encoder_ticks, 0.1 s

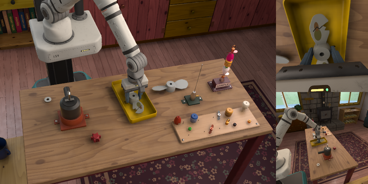R joints -24 41 96 -1 43 23, 580 221 23, 0 0 -100, 4 -100 0, 51. Torso joints 417. Camera 1519 -212 1176, -61 30 -73, 36 93 7
1770,2515,3138,2036,2541,2309,51,417

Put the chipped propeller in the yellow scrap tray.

1770,2516,3142,2036,2534,2309,68,416
